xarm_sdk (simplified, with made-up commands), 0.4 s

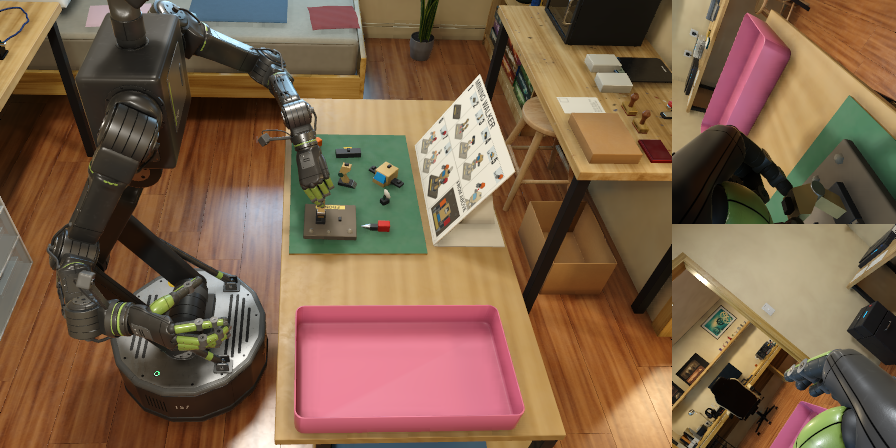R 217 -539 1098, 87 49 4, 49 -87 10, 96, tips 15 -12 123, 21 106 124, 4 106 125, -13 107 122, -28 104 102. L 430 -63 901, 40 -3 -91, 3 100 -2, 10, tips 13 -29 124, 15 -64 126, 6 -44 74, -10 -40 66, -22 -39 60. Base. Camera 383 -1183 1963, 6 69 -72, 100 -4 4
right.set_servo_cartesian([217.4, -539.0, 1097.7, 68.7, -84.0, 140.8])
right.set_gripper_position(850)
right.move_thumb(14.9, -12.0, 123.1)
right.move_index(21.1, 105.6, 124.2)
right.move_middle(3.9, 106.3, 125.3)
right.move_ring(-12.5, 106.7, 121.6)
right.move_little(-28.1, 104.4, 102.2)
left.set_servo_cartesian([430.1, -62.6, 900.9, -178.8, 23.9, 178.9])
left.set_gripper_position(89)
left.move_thumb(12.9, -29.0, 124.4)
left.move_index(15.2, -64.2, 126.1)
left.move_middle(6.4, -43.8, 74.5)
left.move_ring(-9.6, -40.1, 66.3)
left.move_little(-21.6, -39.0, 59.8)
base.move(0.0, 0.0, 0.0)

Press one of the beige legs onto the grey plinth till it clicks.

right.set_servo_cartesian([218.3, -539.3, 1097.2, 69.2, -84.0, 140.4])
left.set_servo_cartesian([432.7, -61.6, 885.7, -179.1, 23.7, 178.8])
left.set_gripper_position(0)
left.move_thumb(15.7, -33.1, 124.2)
left.move_index(15.0, -61.2, 125.3)
left.move_middle(6.3, -43.5, 74.0)
left.move_ring(-9.6, -40.2, 66.7)
left.move_little(-21.0, -38.9, 59.6)
